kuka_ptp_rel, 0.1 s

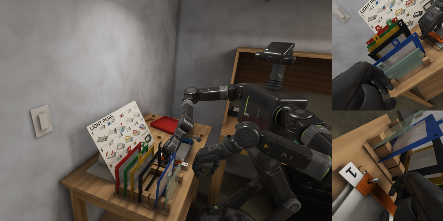R joints 79 24 -101 95 43 -48 24, 513 0 19, 31 -19 -93, 50 87 -2, 18, tips 17 23 107, 17 70 107, 6 43 70, -10 41 61, -22 40 56. L joints 74 78 -63 116 85 -65 9, 430 313 196, 0 1 -100, -88 48 1, 13, tips 15 -32 125, 21 -61 125, 4 -60 125, -12 -61 122, -27 -64 109. Torso joints 359. Base. Camera 682 832 656, -16 -91 -37, -99 15 6

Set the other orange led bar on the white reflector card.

R: PTP_REL {A1 1.12, A2 0.31, A3 0.46, A4 0.87, A5 1.31, A6 -0.84, A7 -0.41}
R: GRIP(17.8)
R: SET_little({little_x -0.3, little_y 0.3, little_z 1.1})
L: GRIP(13.6)
